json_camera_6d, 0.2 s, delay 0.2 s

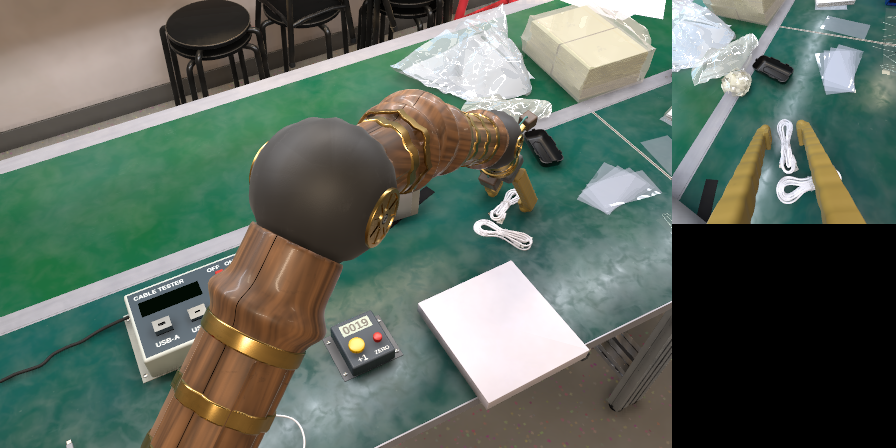R 361 -63 1316, 35 23 91, 80 44 -41, 52. Camera 994, -3 -65 -76
{"arm": {"position": [0.361, -0.063, 1.316], "rotation": [0.496, -0.868, 0.029, 0.796, 0.442, -0.413], "gripper": 0.052}}

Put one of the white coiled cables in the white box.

{"arm": {"position": [0.361, -0.063, 1.316], "rotation": [0.496, -0.868, 0.029, 0.796, 0.442, -0.413], "gripper": 0.042}}
